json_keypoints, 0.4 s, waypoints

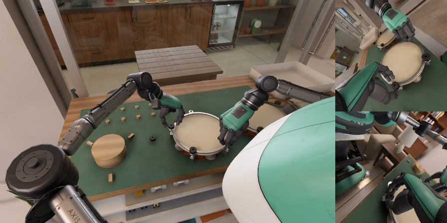R 472 -89 84, -1 -2 -100, -26 96 -1, 18, tips 14 32 123, 24 64 125, 6 66 125, -10 41 61, -21 40 55. L 600 97 98, -1 2 -100, -17 99 2, 32, tips 16 -23 125, 24 -70 125, 6 -70 126, -10 -41 61, -22 -40 55. Base. Camera 112 214 569, 75 -16 -64, -21 -98 -1
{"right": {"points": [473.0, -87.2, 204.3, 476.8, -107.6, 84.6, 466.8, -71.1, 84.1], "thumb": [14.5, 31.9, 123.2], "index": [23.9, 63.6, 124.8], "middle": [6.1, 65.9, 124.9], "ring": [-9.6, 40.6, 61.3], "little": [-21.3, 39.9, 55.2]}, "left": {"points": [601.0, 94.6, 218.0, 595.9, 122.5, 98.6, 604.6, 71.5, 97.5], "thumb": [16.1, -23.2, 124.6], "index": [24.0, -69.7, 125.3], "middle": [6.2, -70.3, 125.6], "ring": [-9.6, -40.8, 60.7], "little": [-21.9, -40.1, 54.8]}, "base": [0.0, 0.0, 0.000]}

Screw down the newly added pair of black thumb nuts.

{"right": {"points": [472.6, -88.6, 202.1, 464.8, -100.0, 82.3, 477.4, -80.3, 81.9], "thumb": [17.1, 44.4, 120.0], "index": [22.9, 58.6, 122.8], "middle": [6.1, 56.9, 121.9], "ring": [-10.1, 41.9, 58.6], "little": [-21.3, 40.9, 53.2]}, "left": {"points": [600.0, 93.6, 218.8, 577.5, 109.1, 99.0, 621.6, 80.8, 98.5], "thumb": [16.0, -22.7, 124.6], "index": [23.9, -70.0, 125.3], "middle": [6.2, -69.8, 125.6], "ring": [-9.6, -40.5, 66.1], "little": [-21.1, -39.1, 57.3]}, "base": [0.2, 0.5, 0.001]}
